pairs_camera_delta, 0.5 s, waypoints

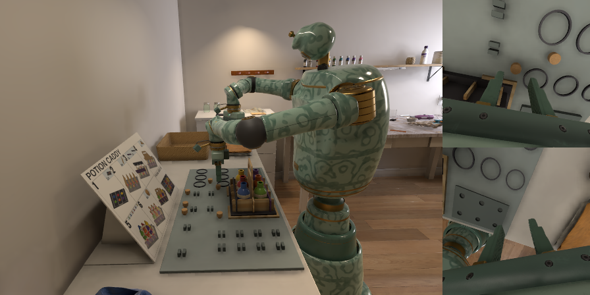R 63 -56 1221, 3 95 30, -58 -22 78, 42. L -10 119 1045, 4 95 30, 0 -30 95, 42. Base. Camera 496, -3 -95 -30

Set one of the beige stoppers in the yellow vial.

R: position x=+0 y=+0 z=+0 | L: position x=-4 y=+37 z=+8 rotation rx=+0.0 ry=-0.3 rz=+1.2 | base forward=+0 left=+0 turn_left=+0.0
